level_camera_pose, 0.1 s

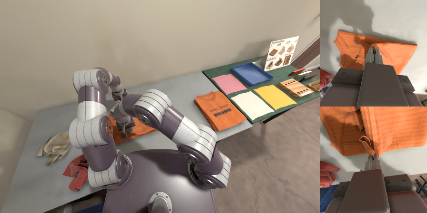R -195 654 279, 1 100 0, 94 -1 35, 4. L -275 649 497, 0 100 3, 94 -1 34, 7. Base. Head 0 54. Camera 1566, 0 81 58, 100 0 0
R451663320501600500594499535004 L431662374500600503594499534007 B500500500 E500500

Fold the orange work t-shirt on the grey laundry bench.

R446668318500600500594500535000 L426667372500600501594500534007
